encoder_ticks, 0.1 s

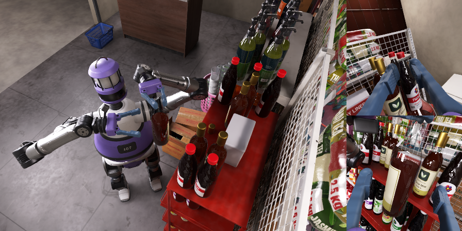R joints 126 29 -72 99 -66 27 -165, 373 83 1586, 21 98 0, 98 -21 0, 100. L joints 148 33 -73 99 -126 93 60, 398 172 1703, 98 9 15, 9 -100 0, 19. Torso joints 319. Camera 928 51 2326, -58 19 -79, 30 95 1
3478,2375,1232,3173,1301,2353,166,100,3734,2427,1217,3175,613,3102,2736,19,319

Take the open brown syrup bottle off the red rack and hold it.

3480,2368,1230,3167,1298,2351,169,100,3736,2426,1219,3172,614,3102,2734,0,319
